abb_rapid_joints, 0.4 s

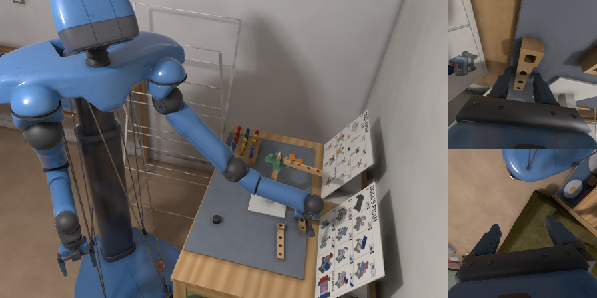R joints 8 -40 136 0 -88 0, 224 -236 734, 14 -2 -99, 14 99 0, 94. L joints 33 47 43 -29 -98 104, 507 617 808, -38 33 -87, -66 -75 0, 48. Torso joints 595. Base. Camera 1166 -314 2004, -63 46 -63, 55 83 7
T_ROB_R: MoveAbsJ [7.9,-40.1,136.2,-0.1,-88.2,0.2], vmax, fine, tool0;
T_ROB_R: g_MoveTo 94.0;
T_ROB_L: MoveAbsJ [32.7,46.9,43.3,-28.8,-98.2,103.8], vmax, fine, tool0;
T_ROB_L: g_MoveTo 48.3;
Set_torso [595.2];
Set_base [0.0,0.0,0.0];

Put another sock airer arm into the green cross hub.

T_ROB_L: MoveAbsJ [32.7,46.8,43.3,-28.7,-98.2,103.9], vmax, fine, tool0;
T_ROB_L: g_MoveTo 0.2;
